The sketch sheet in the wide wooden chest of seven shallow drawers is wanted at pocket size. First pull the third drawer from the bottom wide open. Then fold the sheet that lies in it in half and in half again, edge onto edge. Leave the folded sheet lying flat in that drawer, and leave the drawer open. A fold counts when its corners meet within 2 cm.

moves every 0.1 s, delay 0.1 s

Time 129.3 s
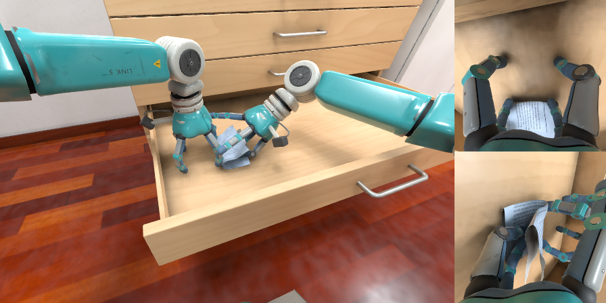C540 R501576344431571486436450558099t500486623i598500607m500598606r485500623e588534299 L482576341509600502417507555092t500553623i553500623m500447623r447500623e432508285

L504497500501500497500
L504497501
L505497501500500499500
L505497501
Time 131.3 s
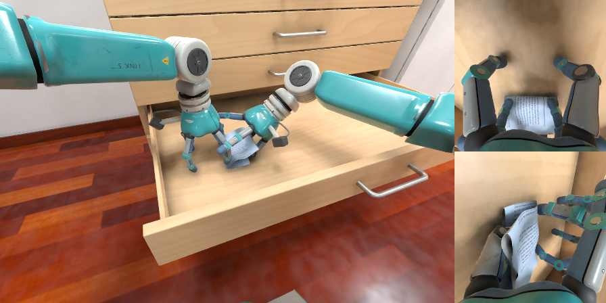C540 R501576344431571486436450558099t500486623i598500607m500598606r485500623e588534299 L487577341510599502417508555092t500553623i553500623m500447623r447500623e437504286

hold
hold
R501498500499500500500 Lm500499501
R502497500
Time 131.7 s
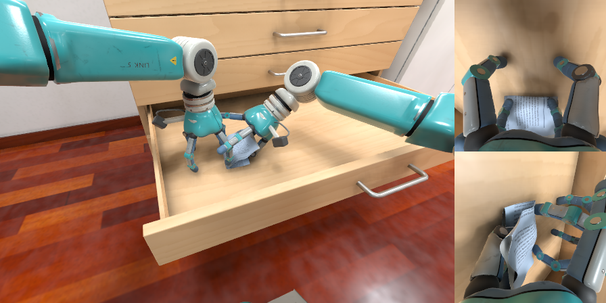C540 R501576344431571485436450559099t500486623i598500607m500598606r485500623e588534299 L487577342508600501417506555093t500553623i553500623m500447623r447500623e439503287

R504496500
R507496501
R510497502
R512498502
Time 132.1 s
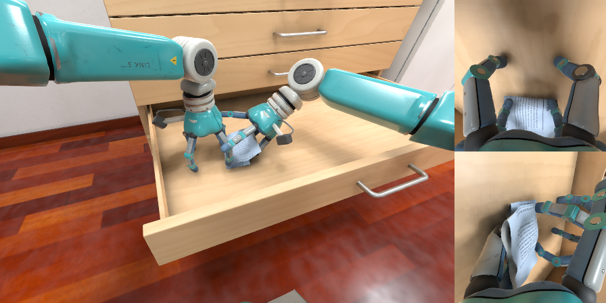C540 R504575344431571485436450559100t500485623i598500607m500598606r485500623e590533299 L487577341508600501417506555093t500553623i553500623m500446624r447500623e439503286

R513498502 Lr501500500
R512498502 Lm500501500
R509499502
R507499501
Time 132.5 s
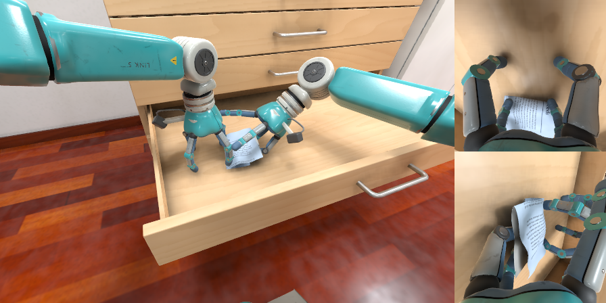C540 R509575345431571485436450559100t500485623i598500607m500598606r485500623e593532298 L487577341508600501417506555093t500553623i553500623m500447623r447500623e439503286

hold
Li501500501
R500499500
hold
Lm500501499
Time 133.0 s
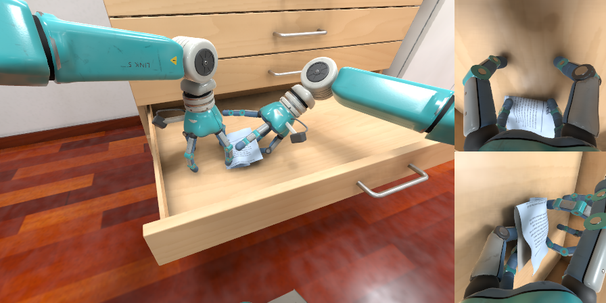C540 R510575345431571485436450559100t500485623i598500607m500598606r485500623e594532298 L487577341508600501417506555093t500553623i552500624m500447623r447500623e439503287

hold
Li502500500
hold
hold
L501498499505499502500
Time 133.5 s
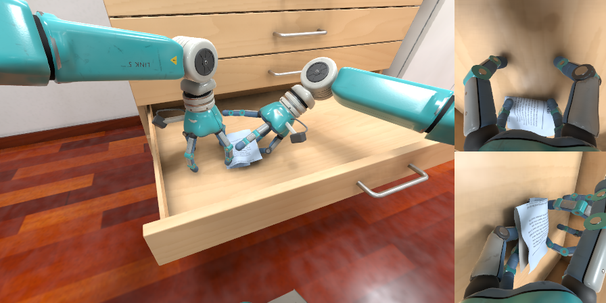C540 R510575345431571485436450559100t500485623i598500607m500598606r485500623e594532298 L487577341508600501417506555092t500553623i552500624m500448622r447500623e440503287

L501497498510498504500i502500499m500499501
L501496497511497504500
L501496497511497505500
L502496498511498506500
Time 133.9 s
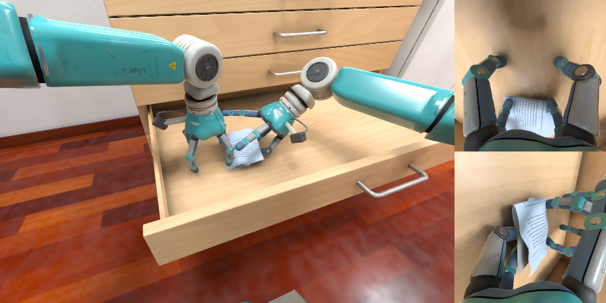C540 R510575345431571485436450559100t500485623i598500607m500598606r485500623e594532298 L488576341502599514415495552093t500553623i554500623m500447623r447500623e434504287

L502496498511499506500i499500500
L502497500508503504500
L503498502504507502500
L503499503501508502500
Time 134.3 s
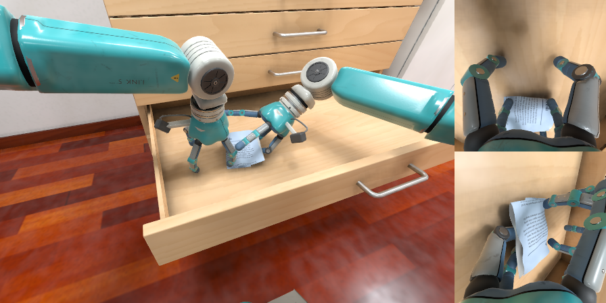C540 R510575345431571485436450559100t500485623i598500607m500598606r485500623e594532298 L488574341496596527416483551093t500553623i554500623m500447623r447500623e433504287

L503500502499508502500
L502501503496506501500
L502502503494505500500
L502502503494504500500
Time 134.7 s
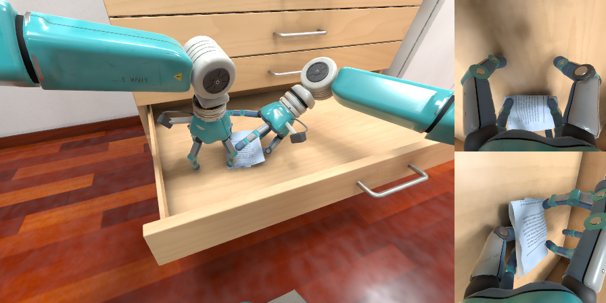C540 R510575345431571485436450559100t500485623i598500607m500598606r485500623e594532298 L489575342497597525422482560092t500553623i553500623m500448623r447500623e435503287

L501501502495503500500r499500500
L501500501497502500500
hold
Lm500498500
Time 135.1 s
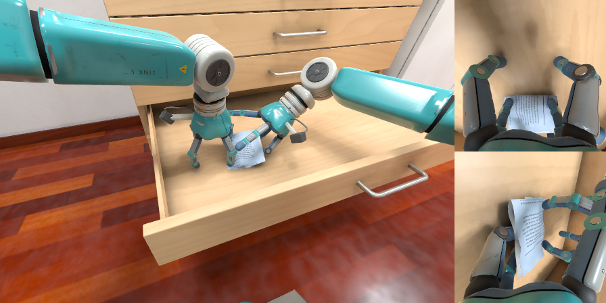C540 R510575345431571485436450559100t500485623i598500607m500598606r485500623e594532298 L490575343499598518425487565092t500553623i553500623m500448623r448500623e438503287

hold
L500500499
R501499497500501500500 L500500496
R502499494 L501500493
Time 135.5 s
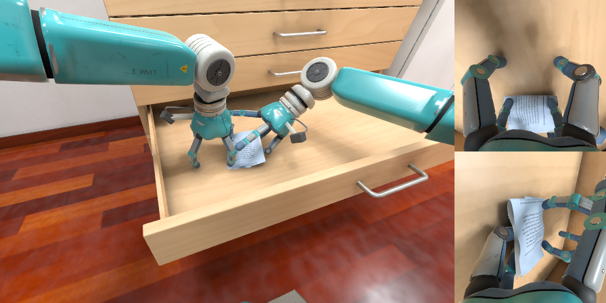C540 R510575345431571485436450559100t500485623i598500607m500598606r485500623e594532297 L490575343499598518425487565092t500553623i553500623m500448623r447500623e438503287

R503499492500502500500 L501500492
R503499491500503500500 L501501492
R503499493 L500501493m500497500
R502499497500501500500
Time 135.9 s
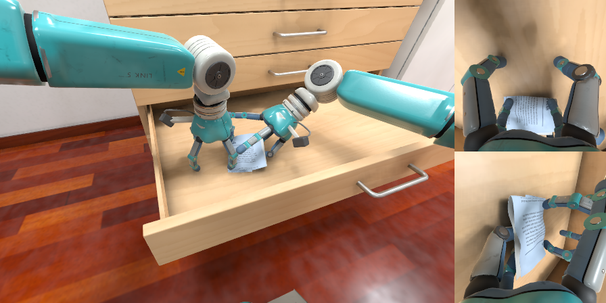C540 R511575342430571488438450561100t500485623i598500607m500598606r485500623e596533294 L490575340499598518425487565092t500553623i553500623m500448623r447500623e436504287

L500500499500501501500
L500500499
hold
hold
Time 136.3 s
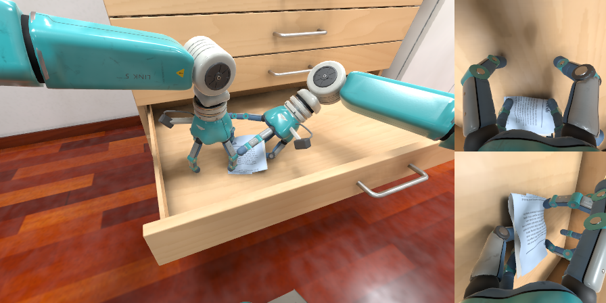C540 R511576342430571488439450561100t500485623i598500607m500598606r485500623e597533294 L490575339499598518425487565092t500553623i553500623m500447623r447500623e436504287

L500499500500500500500
hold
hold
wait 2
R502498497500501500500 L501500497498501501500
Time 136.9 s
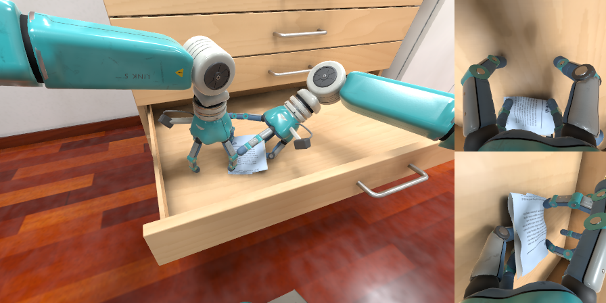C540 R511575342430571488439450561100t500485623i598500607m500598606r485500623e596533294 L490575339499598518425487565093t500553623i553500623m500447623r447500623e435504287

R503497495500502500500 L502500495496502501500
R504498493501503500500 L502500495496502501500
R505499493501503500500 L500500495496502501500
R506499493500504500500 L500501495495502501500
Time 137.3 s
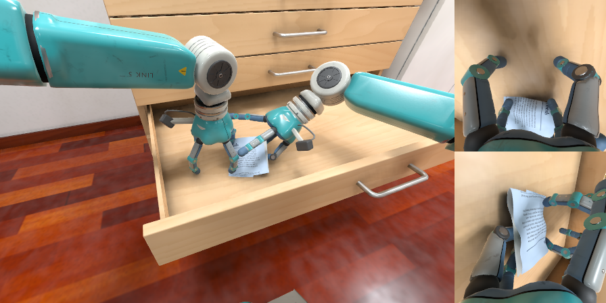C540 R513575340430571491441450563100t500485623i598500607m500598606r485500623e599533290 L491576338499599513427490567093t500553623i553500623m500446623r447500623e437503287

R506498493500505500500 L500501496495501500500
R506499494500505500500 L501500497496500500500m500499500
R506499495500504500500
R504498497500503500500 Lm500500499
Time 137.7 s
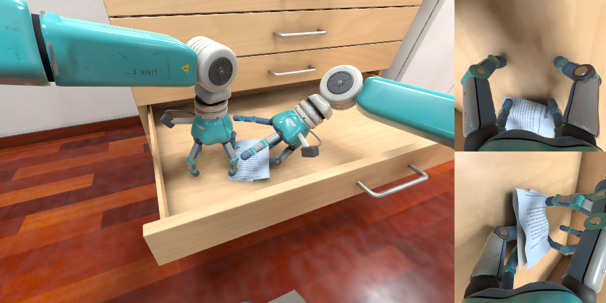C540 R515575337430571495445450567100t500485623i598500607m500598606r485500623e601533286 L491576336499600507428495569094t500553623i553500623m500446623r447500623e439503287

R501498499
hold
Lm500501500
Lm500501501
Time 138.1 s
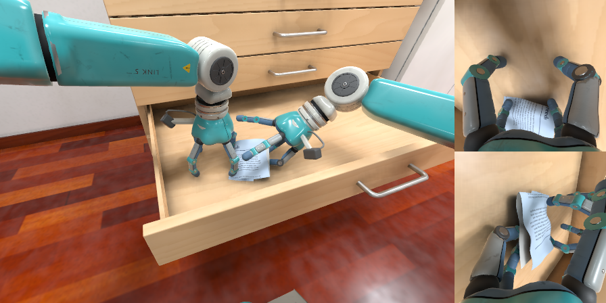C540 R516575337430571497447450568100t500485623i598500607m500598606r485500623e602533285 L491576336499600506428495569094t500553623i553500623m500446622r447500623e439503287

L500499500
R501499500500500503500 L499499499503499500500
R502499500500500508500 L498497497509495500500m500502501
R502498499499500511500 L497496495513493501500
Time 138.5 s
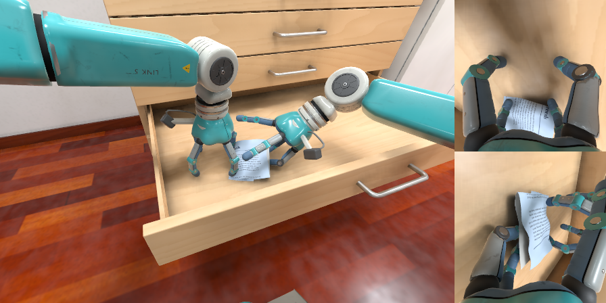C540 R516575337428570497447449568100t500485623i598500607m500598606r485500623e603533284 L491576336499600508427494568094t500553623i553500623m500446623r447500623e438504287

R501498500499499511500 L498496495514494501500
R501499500500499509500 L499496495514495501500
R501498500 L499497495515495502500
L499497496512496502500m500502500
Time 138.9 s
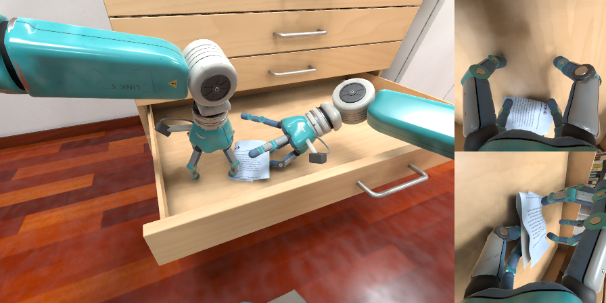C540 R516575337419558495455442568100t500485623i598500607m500598606r485500623e602534281 L490574334497596527422481559093t500553623i553500623m500446623r447500623e430505286

L499499498506498501500
hold
hold
Ri498500501m500499500 Lm500501501
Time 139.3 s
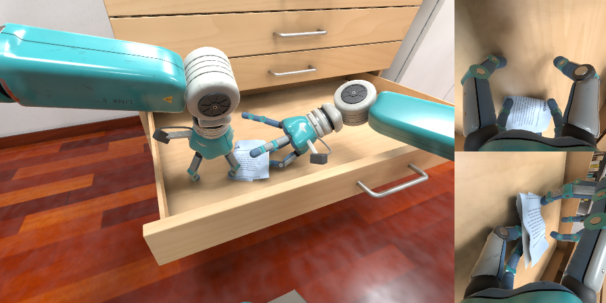C540 R517575337418557496456442568100t500485623i598500607m500598606r485500623e602535280 L490574334495593537420474554092t500553623i553500623m500448623r447500623e429506286

Ri489500509m500490508
Ri487500509m500488510
Ri487500509m500487509
Ri487500508m500487508 L499500500
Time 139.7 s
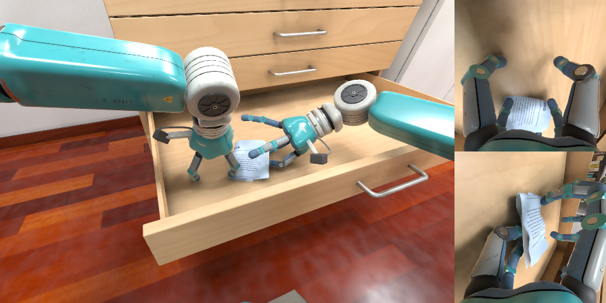C540 R517575337418557496456442568091t500485623i588500614m500590613r485500623e602535280 L490574334495593537420474554092t500553623i553500623m500448623r447500623e429506286

Ri486500507m500486508 Lm500500501
Ri486500506m500486507 Lm500499500
Ri486500506m500486506
Ri485500505m500485505
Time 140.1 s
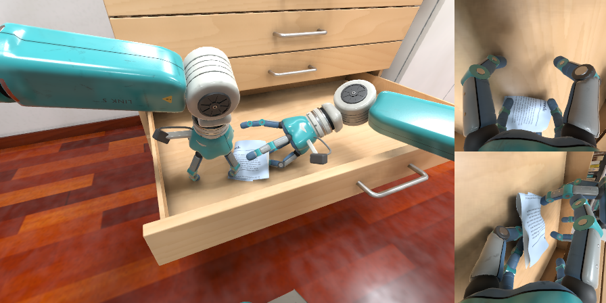C540 R517575337418557496456442568076t500485623i572500622m500574622r485500623e602535280 L490574334495593537420474554092t500553623i553500623m500448624r447500623e429506286

Ri485500504m500485504
Ri485500503m500485503
Ri485500502m500485502
Ri503500498m500503498
